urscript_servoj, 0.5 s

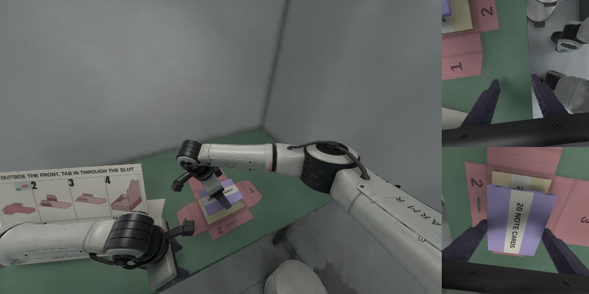R joints 79 -3 -96 74 -112 97 -39, 476 0 79, 15 -30 -94, 89 45 0, 104. L joints 51 47 -83 138 -128 86 25, 272 119 44, 7 -14 -99, -89 -45 0, 60. Torso joints 405. Base. Head 0 40. Camera 155 0 583, 77 0 -64, 0 -100 0
servoj([1.3783, -0.0463, -1.6720, 1.2833, -1.9473, 1.6976, -0.6826]) # right
rq_move(48) # right
servoj([0.8862, 0.8258, -1.4512, 2.4088, -2.2332, 1.4954, 0.4312]) # left
rq_move(136) # left
set_torso([0.405])
set_base([0.000, 0.000, 0.0000])
set_head([-0.0004, 0.6991])

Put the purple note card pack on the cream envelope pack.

servoj([1.3176, -0.0637, -1.7212, 1.2314, -1.9887, 1.6306, -0.6841]) # right
rq_move(67) # right
set_base([0.000, 0.000, 0.0004])
